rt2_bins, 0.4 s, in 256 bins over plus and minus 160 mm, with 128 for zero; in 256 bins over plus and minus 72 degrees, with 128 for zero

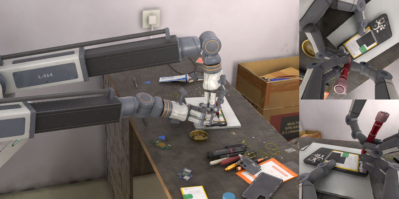R 690 472 29, 83 48 -26, 53 -83 15, 60, tips 0 -39 138, 12 38 139, -12 38 139. L 722 453 67, 15 6 -99, 27 96 10, 0, tips 0 9 129, 12 -8 131, -12 -5 129. Camera 944 -1046 875, -26 85 -46, 95 30 1

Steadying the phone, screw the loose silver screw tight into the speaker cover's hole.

0 128 128 128 128 128 128 132 128 128 128 128 128 128 128 128 128 130 129 128 128 127 128 254 128 128 128 128 128 128 128 128 128
